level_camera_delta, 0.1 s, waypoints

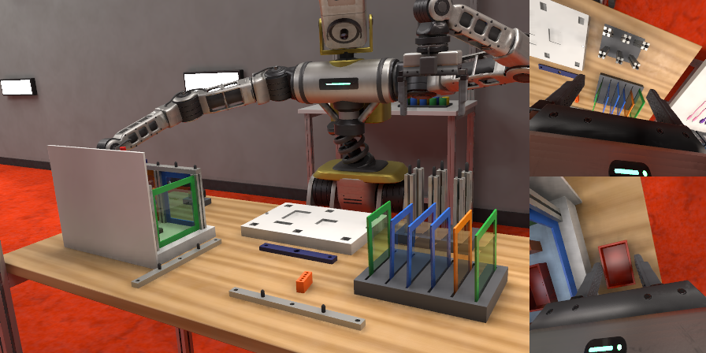R -513 451 1439, -24 91 -34, -81 0 58, 57. L 347 161 1145, 0 100 0, 87 0 -49, 110. Base. Camera 477, -2 24 97, 100 7 0

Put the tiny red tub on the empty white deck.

R500502500500500500500 L500500500501500500500 B500500500
